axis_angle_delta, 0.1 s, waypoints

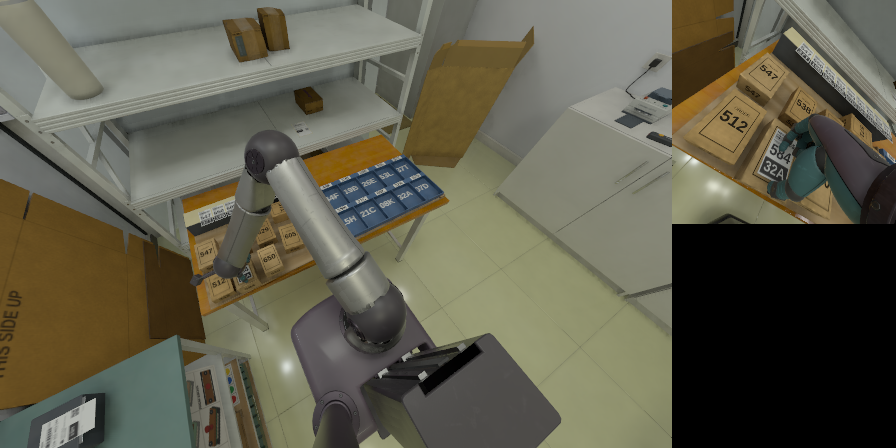R 450 278 829, -12 0 -99, 99 2 -12, 33, tips 12 5 124, 19 63 121, 7 44 74, -9 40 66, -21 39 59. Base. Camera 5 121 1618, 49 -27 -83, -47 -88 0

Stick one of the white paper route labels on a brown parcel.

position: 0.0 0.0 -0.2; rotation: -0.37 -0.92 -0.12 0.6; gripper: 3.9; thumb: 0.0 0.0 0.0; index: 0.1 1.2 0.1; middle: 0.0 0.0 0.0; ring: 0.0 0.0 0.0; little: 0.0 0.0 -0.1
base: 0.0 -0.1 0.0
